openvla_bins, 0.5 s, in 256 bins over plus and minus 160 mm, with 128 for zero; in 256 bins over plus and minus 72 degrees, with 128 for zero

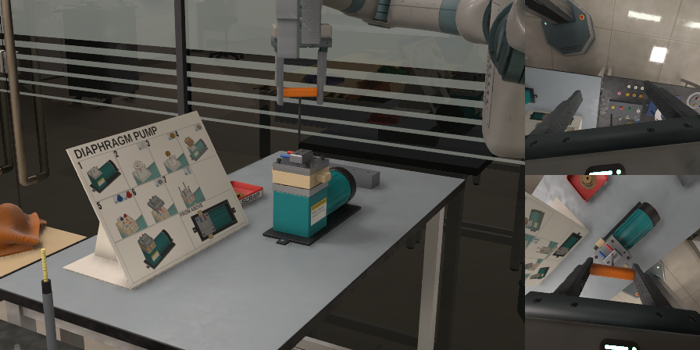R 85 -172 1657, -1 95 30, 99 -3 11, 79. L 47 -164 895, 0 96 30, -25 29 -93, 128. Base. Camera 640, 0 -96 -30

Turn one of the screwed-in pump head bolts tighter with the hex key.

137 158 97 128 64 108 138 128 129 127 128 128 128 255 128 128 128
